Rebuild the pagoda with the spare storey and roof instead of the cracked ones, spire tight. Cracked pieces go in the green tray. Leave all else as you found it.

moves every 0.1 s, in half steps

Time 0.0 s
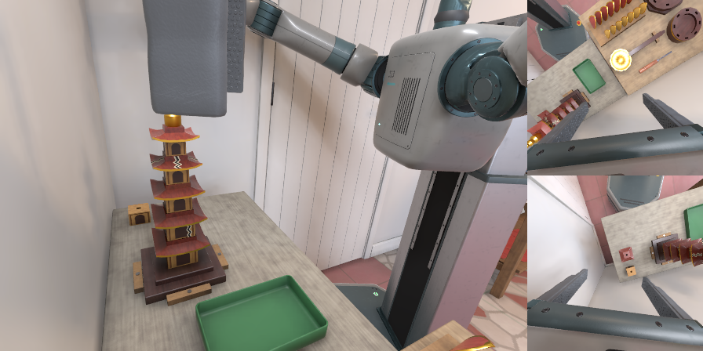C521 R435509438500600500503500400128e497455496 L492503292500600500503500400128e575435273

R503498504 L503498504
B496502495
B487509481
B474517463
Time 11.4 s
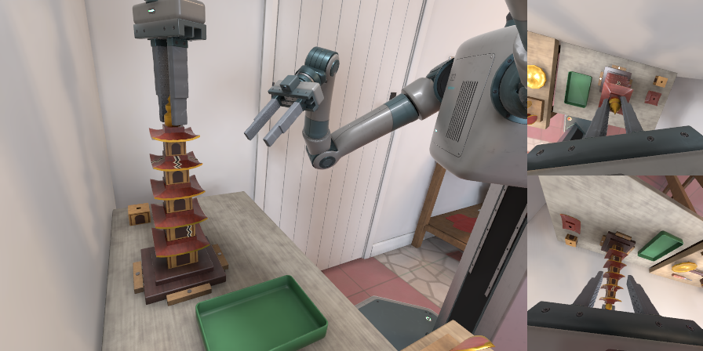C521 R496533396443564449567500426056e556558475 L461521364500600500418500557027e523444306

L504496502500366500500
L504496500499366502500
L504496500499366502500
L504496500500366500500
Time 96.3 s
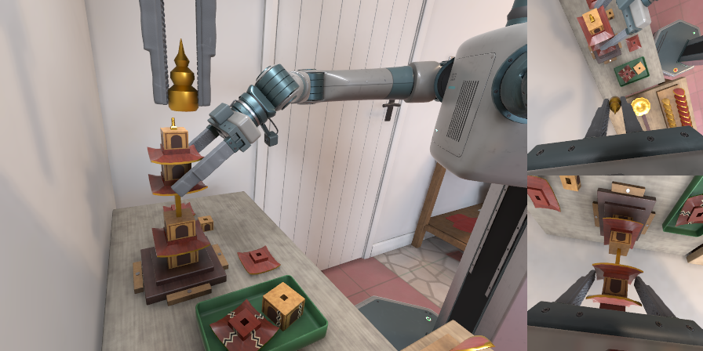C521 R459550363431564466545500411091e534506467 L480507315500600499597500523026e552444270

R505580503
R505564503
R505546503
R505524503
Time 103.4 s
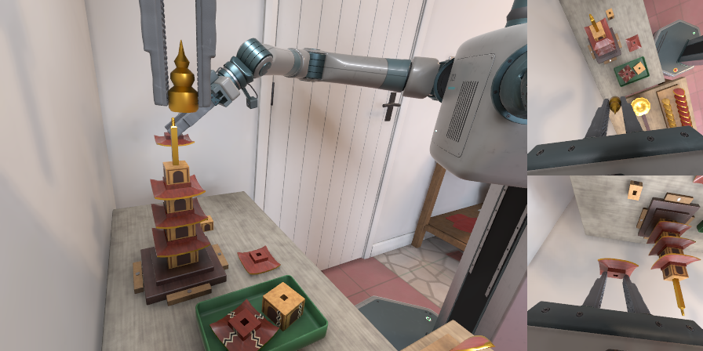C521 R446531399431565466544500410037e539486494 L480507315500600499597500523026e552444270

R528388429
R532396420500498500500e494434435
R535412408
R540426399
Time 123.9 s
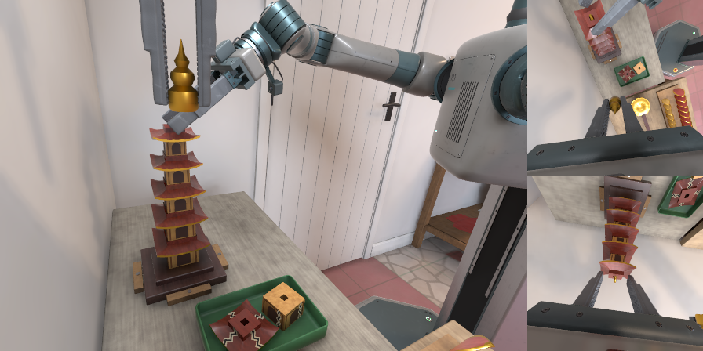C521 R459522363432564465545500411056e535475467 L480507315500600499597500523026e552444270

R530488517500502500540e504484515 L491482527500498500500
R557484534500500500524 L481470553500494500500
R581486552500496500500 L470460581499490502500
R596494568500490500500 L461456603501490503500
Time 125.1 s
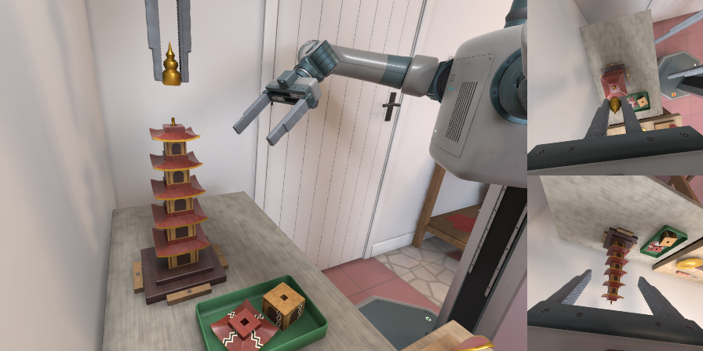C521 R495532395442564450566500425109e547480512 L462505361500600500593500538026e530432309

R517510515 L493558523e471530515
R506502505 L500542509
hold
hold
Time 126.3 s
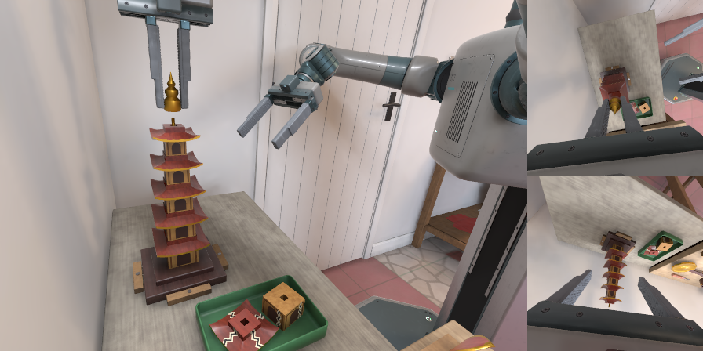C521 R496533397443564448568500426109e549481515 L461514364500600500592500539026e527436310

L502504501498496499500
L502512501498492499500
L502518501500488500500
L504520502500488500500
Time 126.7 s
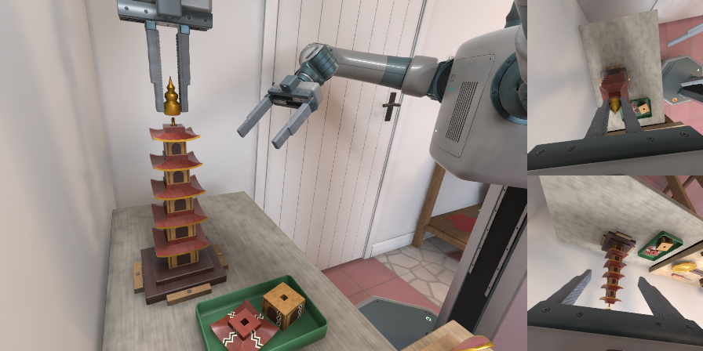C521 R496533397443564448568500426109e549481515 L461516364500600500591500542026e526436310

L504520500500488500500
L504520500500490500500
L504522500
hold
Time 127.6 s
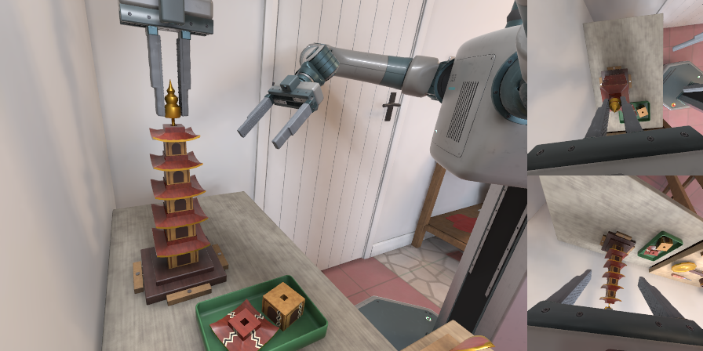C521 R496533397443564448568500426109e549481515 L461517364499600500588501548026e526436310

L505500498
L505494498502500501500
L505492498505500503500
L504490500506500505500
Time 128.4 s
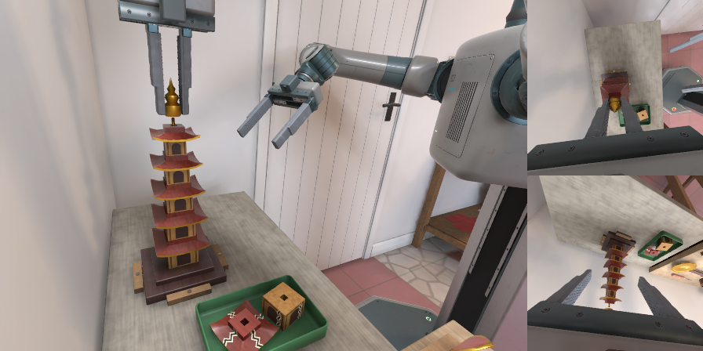C521 R496533397443564448568500426109e549481515 L461517364497600506588500548026e528436306

hold
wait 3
L502500501
L502504501
L502506501
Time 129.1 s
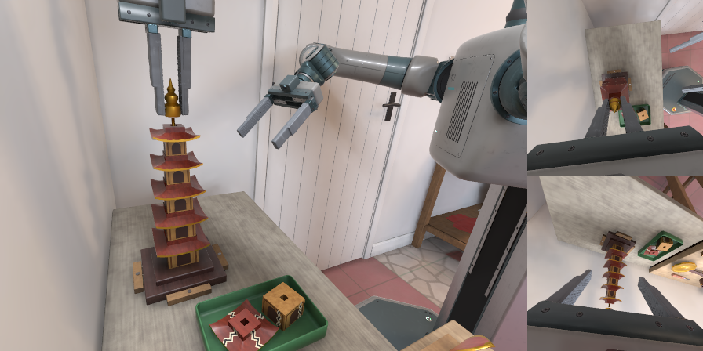C521 R496533397443564448568500426109e549481515 L461517364497600506588500548026e528437305

L504508502
L504508502
L504510502
L502508501
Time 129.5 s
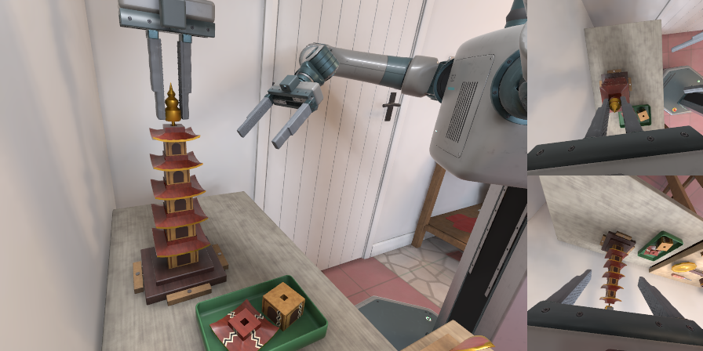C521 R496533397443564448568500426109e549481515 L461519364497600506588500548026e528437305

L502506501
L504506502
L502506501
L502498501
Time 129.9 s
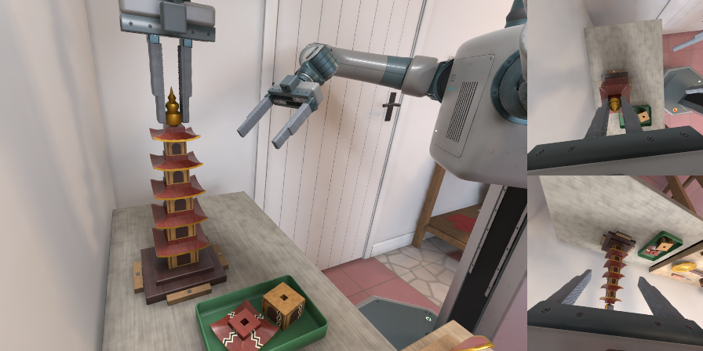C521 R496533397443564448568500426109e549481515 L461520364497600506588500548026e528438305

hold
hold
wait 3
L502498501500500500514
hold
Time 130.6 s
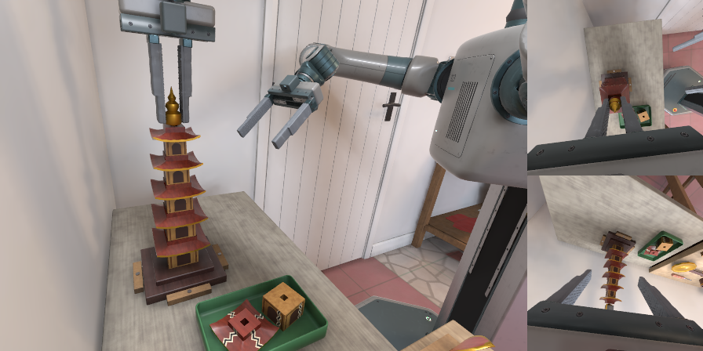C521 R496533397443564448568500426109e549481515 L461520364497600506588500548039e528438305

hold
hold
hold
L504496502497500501500
L504496502495500497500
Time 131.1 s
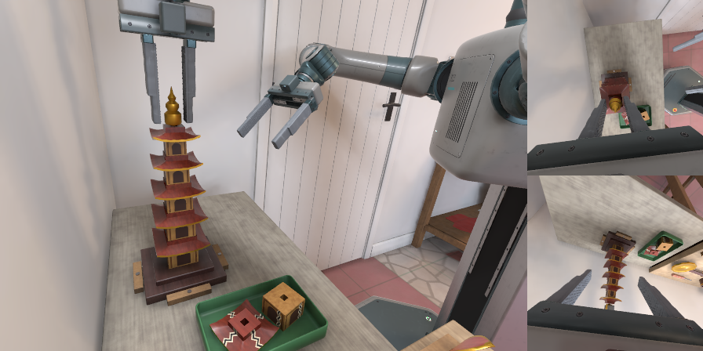C521 R496533397443564448568500426109e549481515 L461520364497600506588500548040e528438305

L504496502491500496500
L504496502489500495500
hold
hold
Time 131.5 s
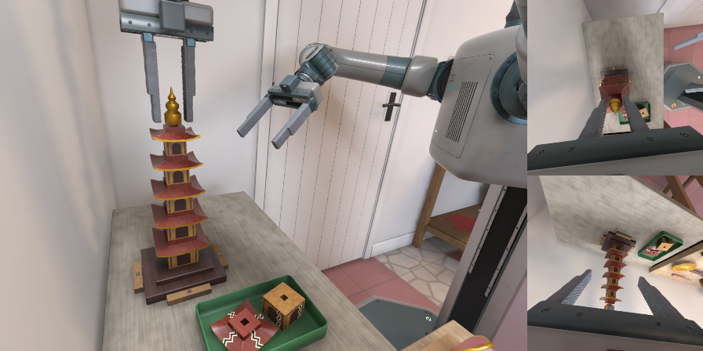C521 R496533397443564448568500426109e549481515 L461520364499600501588500548040e526437310

L502496501498500499500
L502498501498500499460
L502498501
L504498502500500500500
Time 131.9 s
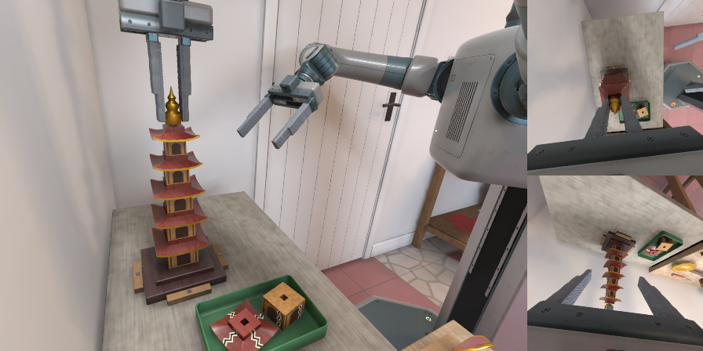C521 R496533397443564448568500426109e549481515 L461520364500600500588500548026e526437310

hold
hold
L502498501500528500500
L502500501500572500500
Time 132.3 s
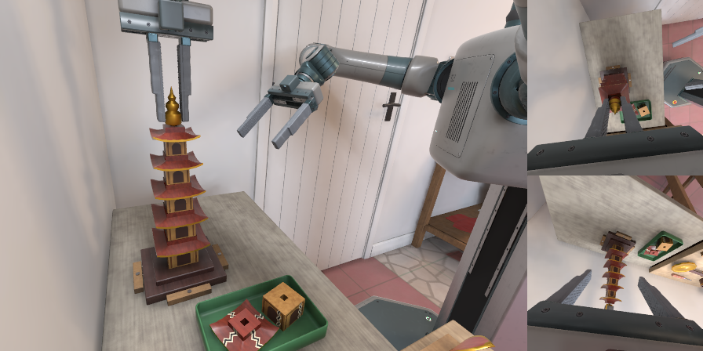C521 R496533397443564448568500426109e549481515 L461520364500600500592500540026e526437310

L502500501500610500500
L502500501500628500500
L502500501500632500500
L502502501500632500500e483540485
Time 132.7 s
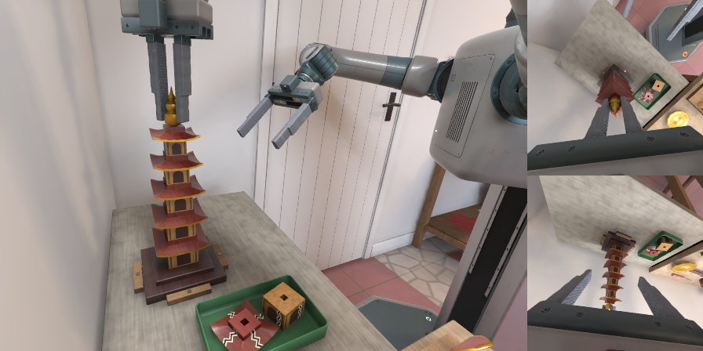C521 R496533397443564448568500426109e549481515 L461520364500600500594500465026e524441307

L502502501500634500500
L502502501500634500500
L502502501500634500500
L502502501500634500500e486532493
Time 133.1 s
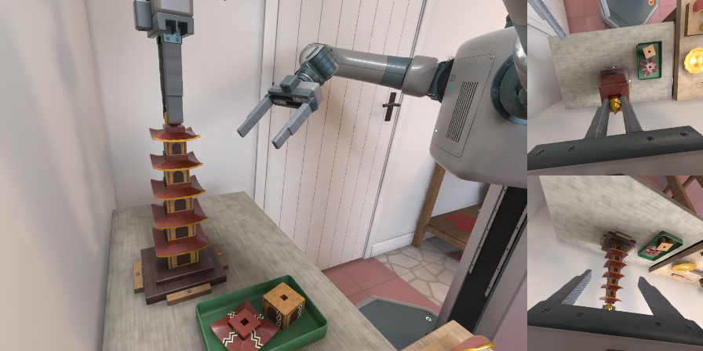C521 R496533397443564448568500426109e549481515 L461520364500600500539500408026e522447304

L502502501500634500500
L502502501500634500500
L502502501500634500500e487528498
L502502501499634502500
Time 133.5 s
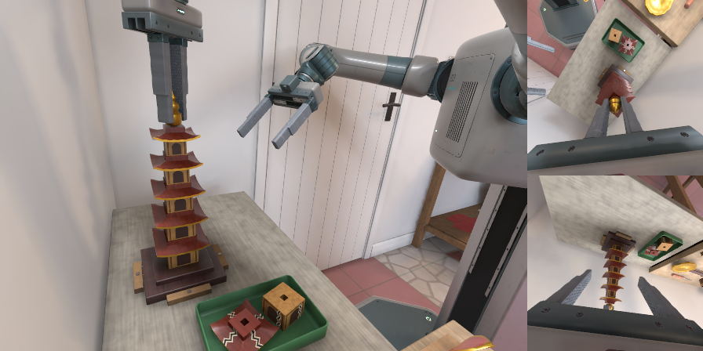C521 R496533397443564448568500426109e549481515 L461520364500600500459500409026e521451303

L502502501499634502500e487530498
L502502501499634502500
L502502501499634502500
L502502501499634502500e487528500
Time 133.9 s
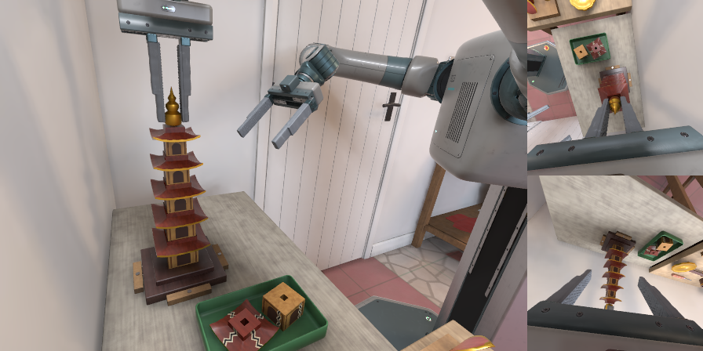C521 R496533397443564448568500426109e549481515 L461520364500600500405500468026e520455302

L502502501499634502500
L502502501499634502500
L502502501499632502500
L502502501499630502500e496504505
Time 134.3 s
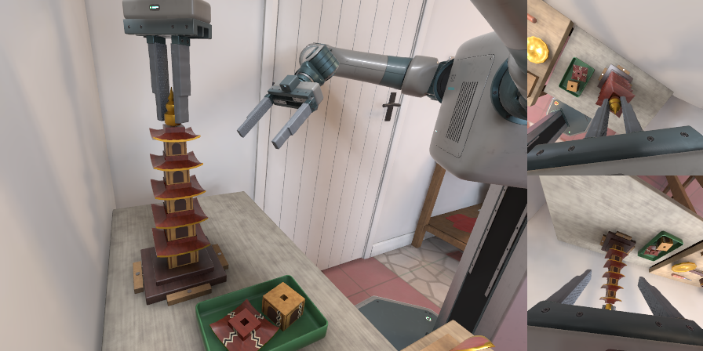C521 R496533397443564448568500426109e549481515 L461520364500600500412500547026e519458301

L502502501499630502500
L502502501499630502500
L502502501499632502500
L502502501500630500500e497500507
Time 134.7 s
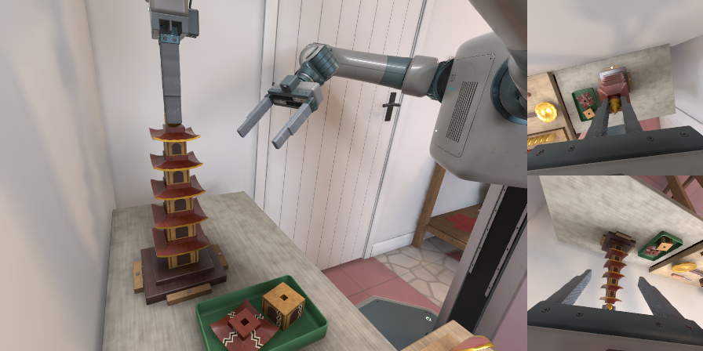C521 R496533397443564448568500426109e549481515 L461520364500600500472500596026e518459301

L502502501500630500500
L502502501500630500500
L502502501500612500500
L502502501500570500500
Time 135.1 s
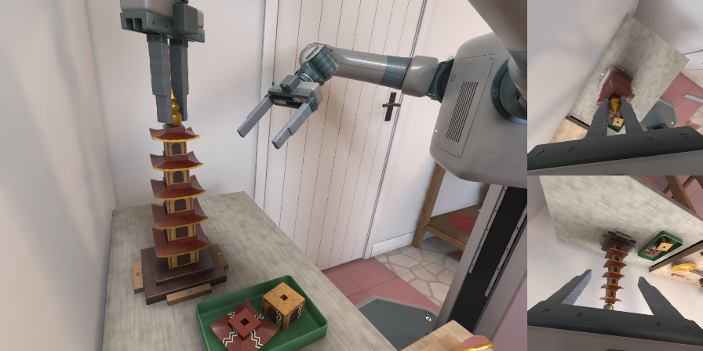C521 R496533397443564448568500426109e549481515 L461520364500600500544500590026e518459301

hold
hold
L502502501500502500500
hold
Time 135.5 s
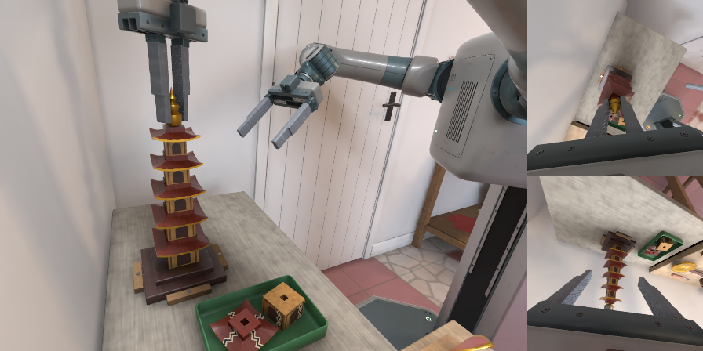C521 R496533397443564448568500426109e549481515 L461520364500600500551500586026e518459301

hold
L502498501
hold
hold
hold
L502498501500500500500
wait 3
L502500501500452500513e504478511
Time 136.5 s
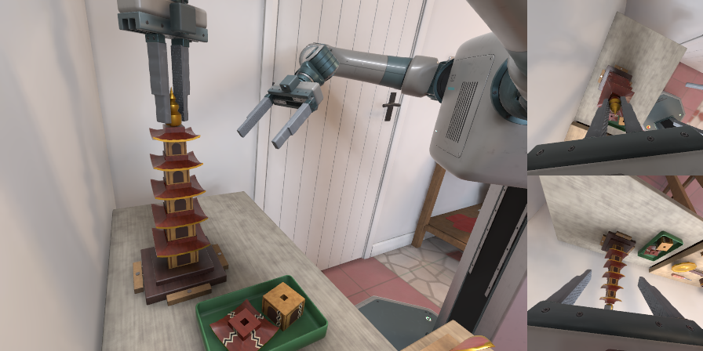C521 R496533397443564448568500426109e549481515 L461520364500600500550500587026e518459301

L502502501500406500500
L502500501500374500500
L504498502499368502500
L504498502499366502500
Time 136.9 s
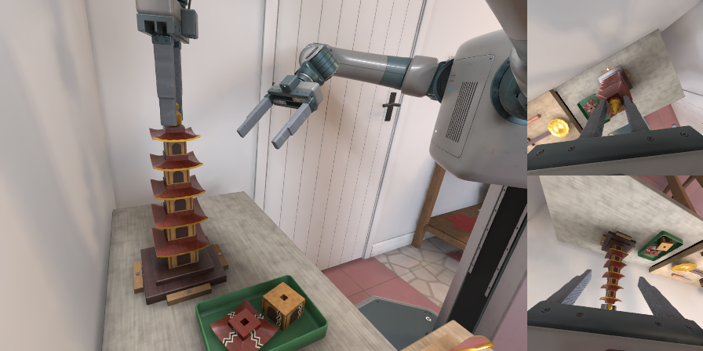C521 R496533397443564448568500426109e549481515 L461520364500600500479500598039e520454302

L504498502500366500500
L504498502500366500500
L504496502500366500500e503482512
L504496502500366500500
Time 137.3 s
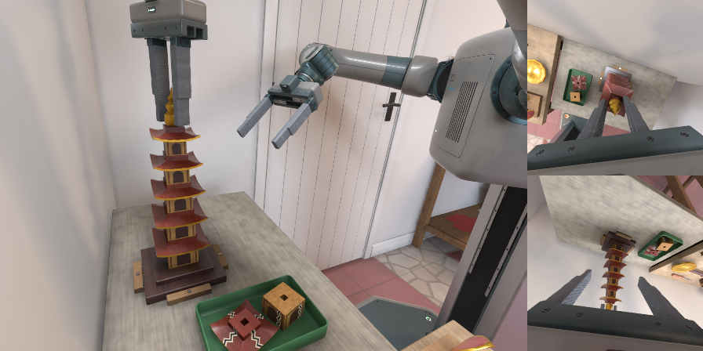C521 R496533397443564448568500426109e549481515 L461521364500600500414500551039e522449304

L502496501500368500500
L502498501500370500500e501490512
L504498502500374500500
L504498502500374500500
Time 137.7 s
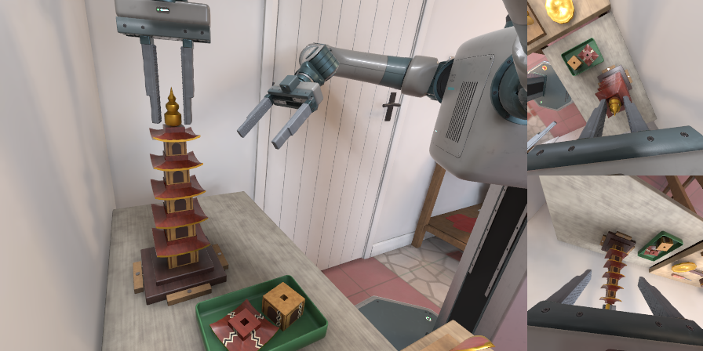C521 R496533397443564448568500426109e549481515 L461521364500600500403500475039e523446305

L504498502500372500500
L504496502499368502500
L504496502499366502500
L504496502500366500500
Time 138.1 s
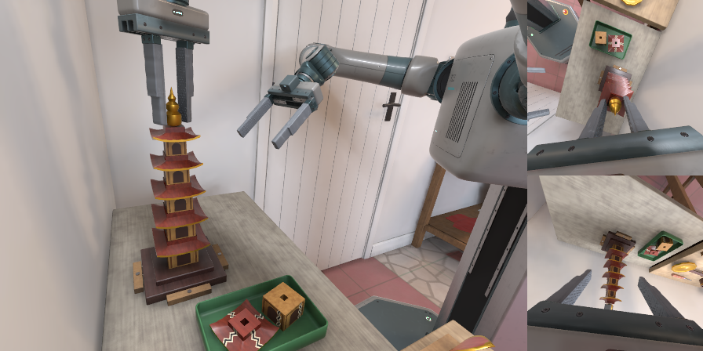C521 R496533397443564448568500426109e549481515 L461520364500600500451500413039e525441308

L502498501500366500500e505480522
L502498501500366500500
L502498501500366500500e498494513
L502496501502366501500e497500505
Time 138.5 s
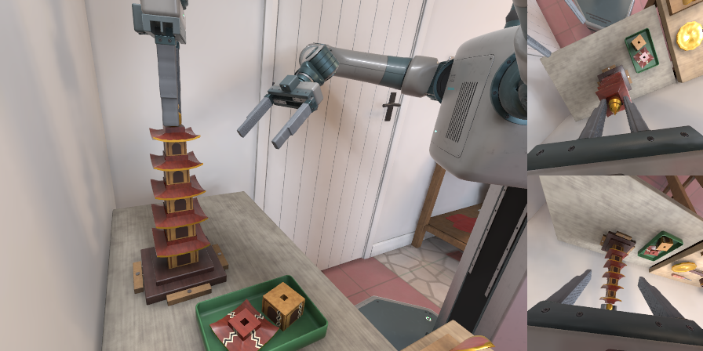C521 R496533397443564448568500426109e549481515 L461521364500600500531500405039e526437311

L504496502502368501500e495506502
L504498502500368500500e496506505
L504498502500366500500e493506505
L502498501500366500500e496504505
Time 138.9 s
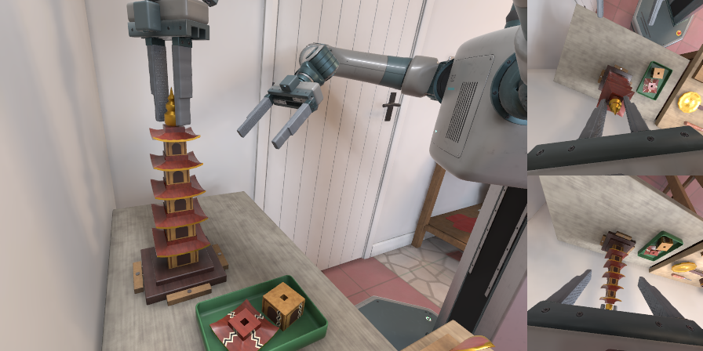C521 R496533397443564448568500426109e549481515 L461520364500600500590500457039e526437310

L502498501500366500500e496504505
L502498501500366500500e496504505
L504498502500368500500e496504505
L504498502499402502500
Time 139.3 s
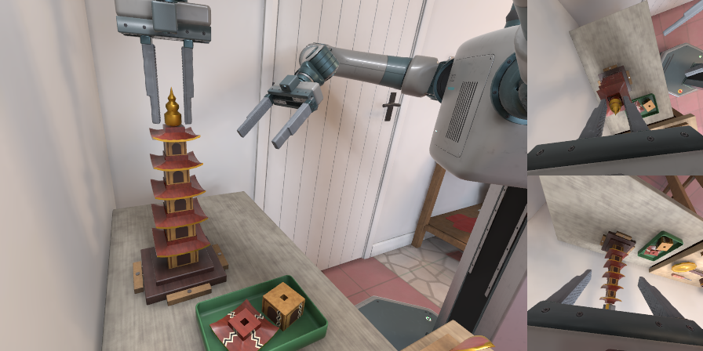C521 R496533397443564448568500426109e549481515 L461521364500600500594500535039e526437311

L504498502499450502461
L504496502500520500500
L504496502500578500500e486530487
L502496501500616500500
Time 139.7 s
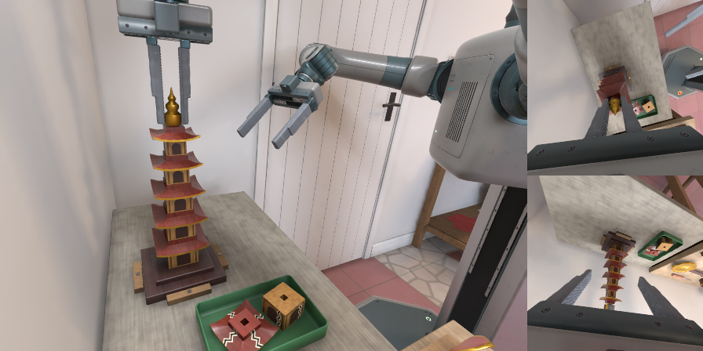C521 R496533397443564448568500426109e549481515 L461521364500600500598500521026e526438310

L502496501500630500500
L502496501500634500500
L502496501500634500500
L502496501500634500500
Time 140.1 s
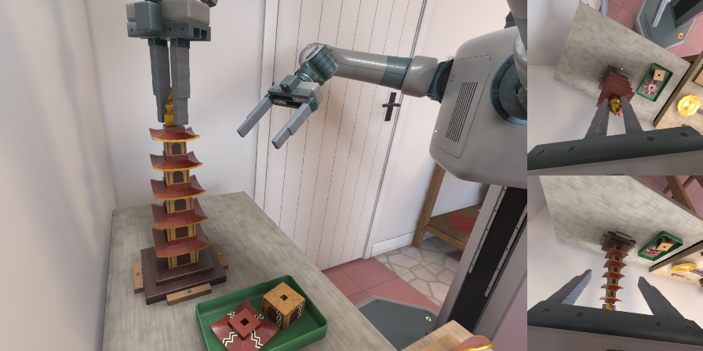C521 R496533397443564448568500426109e549481515 L461521364500600500582500443026e524443306

L502496501500634500500e485534490
L502496501500634500500
L502496501500632500500
L504496502500632500500e487530496
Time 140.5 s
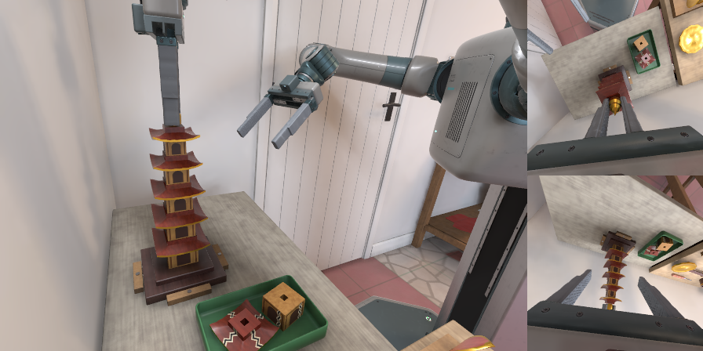C521 R496533397443564448568500426109e549481515 L461521364500600500515500401026e522448304

L504496502497634501500
L504496502499634502500
L502496501498634499500e487530498
L502496501497634501500
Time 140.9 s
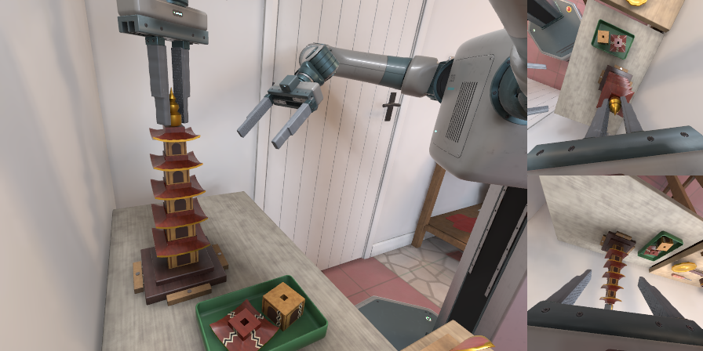C521 R496533397443564448568500426109e549481515 L461521364500600500438500422026e521453302

L502496501499634502500
L502496501499634502500
L502496501499634502500e490522502
L502496501499634502500
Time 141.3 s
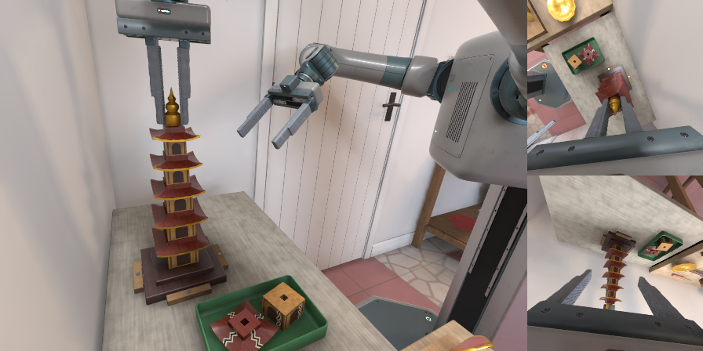C521 R496533397443564448568500426109e549481515 L461521364500600500400500492026e519456301

L502498501499634502500
L502498501499632502500
L502498501499630502500
L502498501499630502500e496504505
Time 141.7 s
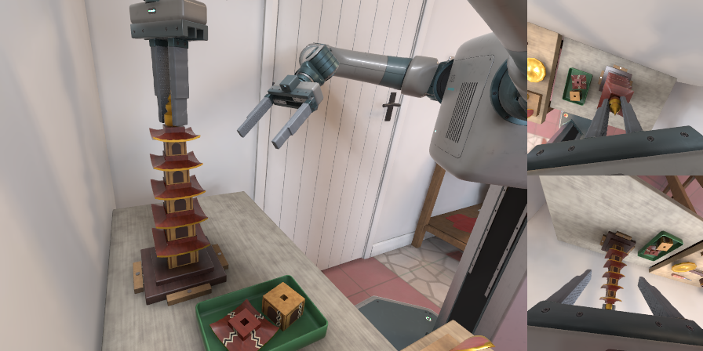C521 R496533397443564448568500426109e549481515 L461521364500600500425500566026e519459301

L502498501499632502500
L502498501499632502500
L502498501500630500500e497498505
L502498501500630500500
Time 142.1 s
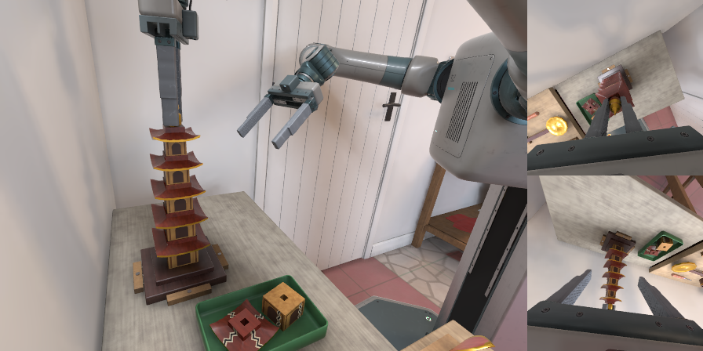C521 R496533397443564448568500426109e549481515 L461521364500600500496500600026e518459301

L502498501500630500500
L502498501500604500500
L502498501500562500500
hold
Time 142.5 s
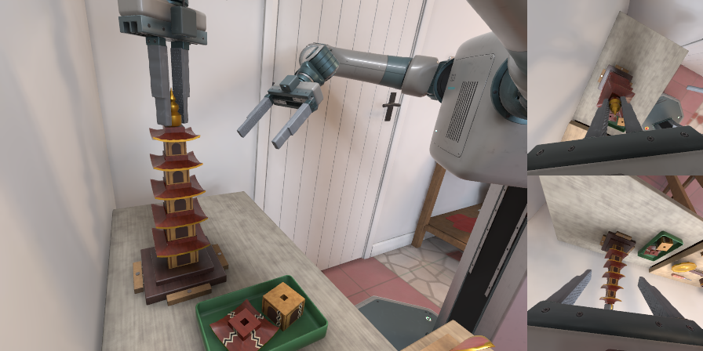C521 R496533397443564448568500426109e549481515 L461521364500600500550500587026e518459301

hold
hold
L502498501500492500513
L502498501500452500500
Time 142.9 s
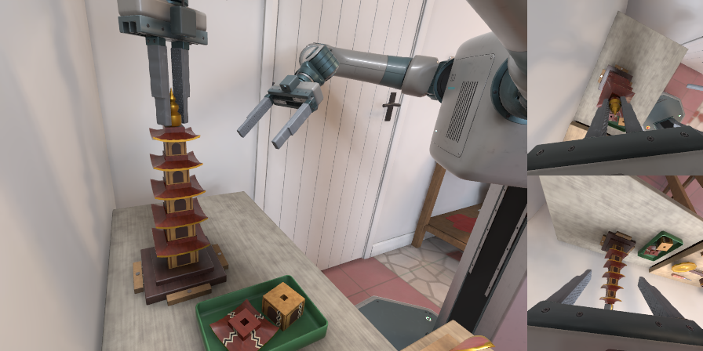C521 R496533397443564448568500426109e549481515 L461521364500600500548500588026e518459301

L502498501500410500500
L502498501500378500500
L502498501500368500500
L502498501500364500500
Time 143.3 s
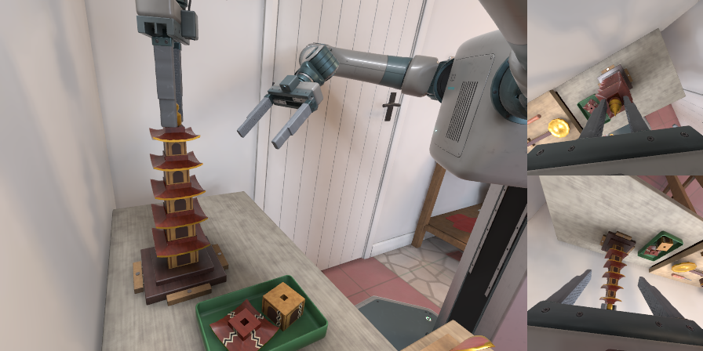C521 R496533397443564448568500426109e549481515 L461521364500600500480500598039e519456302

L504496502499366502500
L505496503499366502500
L504496502499366502500e504484511
L504498502500366500500
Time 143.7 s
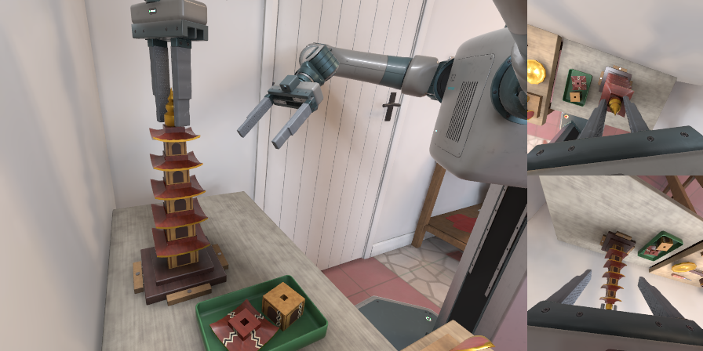C521 R496533397443564448568500426109e549481515 L461521364500600500414500552039e521451303

L502498501502366501500
L502498501502366501500
L504496502500366500500
L504496502500366500500
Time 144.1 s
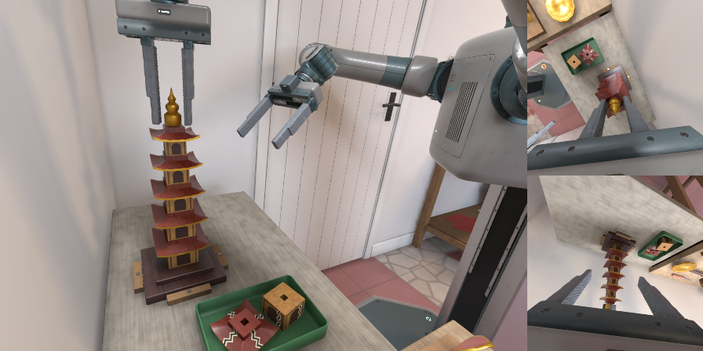C521 R496533397443564448568500426109e549481515 L461521364500600500404500472039e522447304

L504496502500366500500
L504498502500366500500e505480518
L502496501500366500500
L502498501500366500500
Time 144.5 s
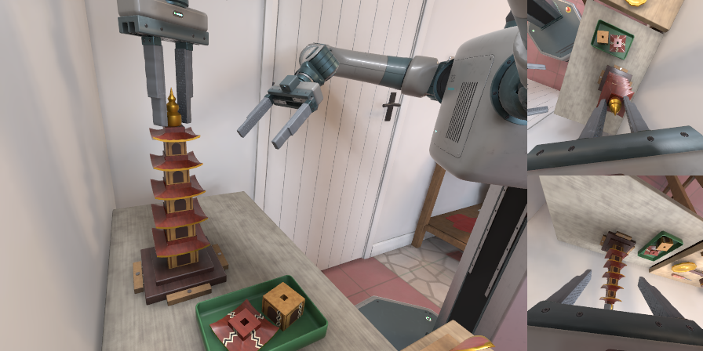C521 R496533397443564448568500426109e549481515 L461521364500600500455500411039e524442307

L502496501500366500500
L504496502500368500500
L504496502500368500500e505482518
L504498502502366501500e499494511
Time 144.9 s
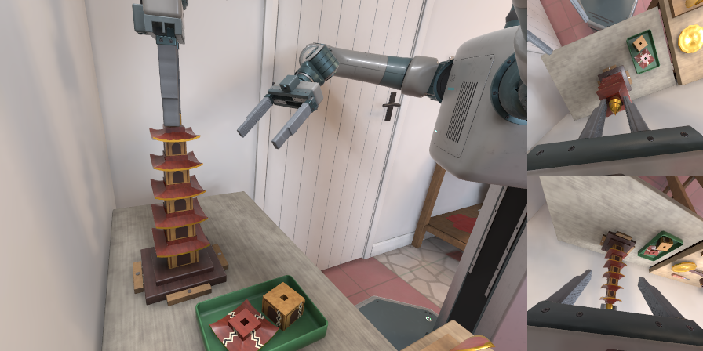C521 R496533397443564448568500426109e549481515 L461521364500600500534500406039e526437310

L503498499500366500500e496502505
L503498499500366500500e496504505
L502498501500366500500e496504505
L504498502499366502500e496506505
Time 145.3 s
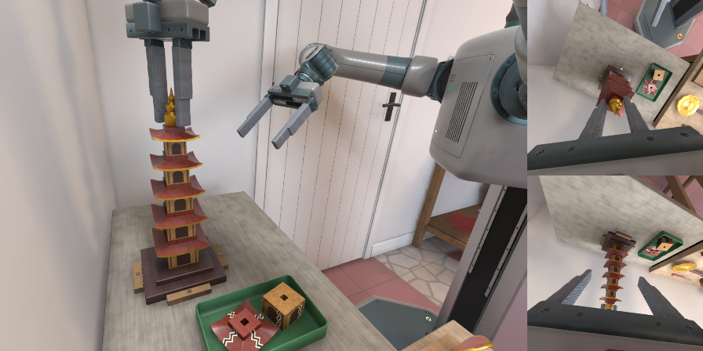C521 R496533397443564448568500426109e549481515 L461521364500600500592500461039e526437311

L503496504499366502500e496504505
L504496502500366500500e496504505
L504498502502374501500e494504504
L502498501500412500500
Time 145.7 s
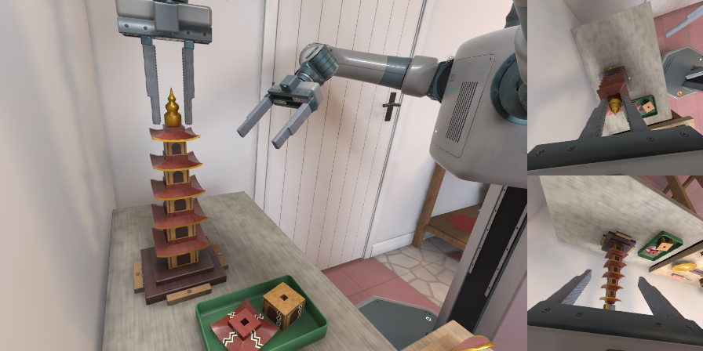C521 R496533397443564448568500426109e549481515 L461521364500600500593500538039e526437310

L502498501500462500461
L502498501500532500500
L504498502500586500500
L502498501500620500500
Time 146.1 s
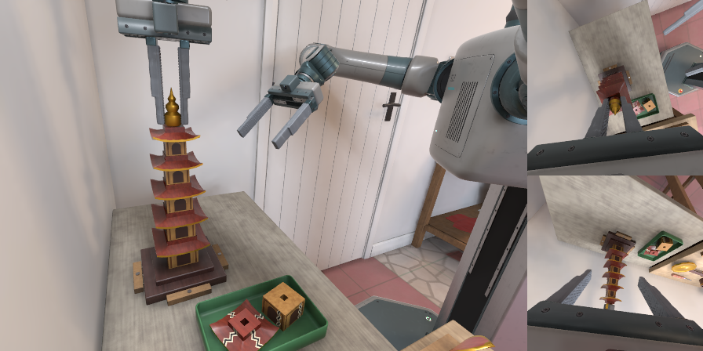C521 R496533397443564448568500426109e549481515 L461521364500600500598500517026e525438310

L502498501500632500500e483540481
L502498501500634500500
L502498501500634500500
L502498501500634500500
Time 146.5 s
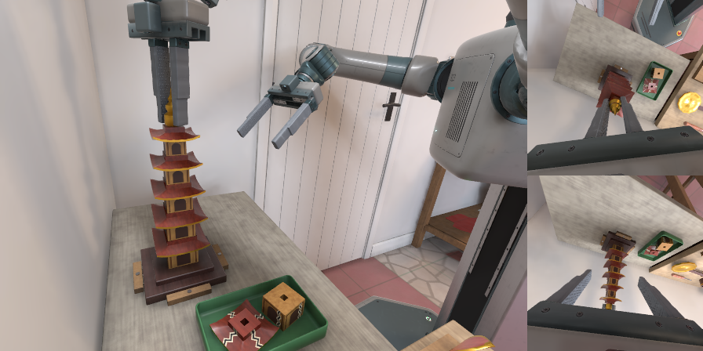C521 R496533397443564448568500426109e549481515 L461521364500600500580500440026e523444306

L502498501500634500500
L502498501500634500500e486534491
L502498501500634500500
L502498501500634500500
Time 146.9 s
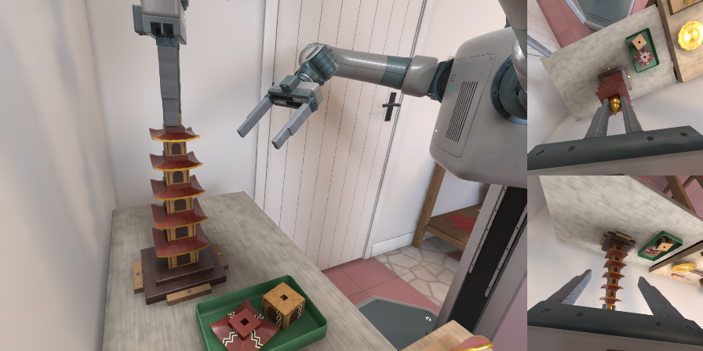C521 R496533397443564448568500426109e549481515 L461521364500600500510500401026e522449304

L502498501500634500500
L502498501500634500500e488530497
L502498501500634500500
L502498501500634500500
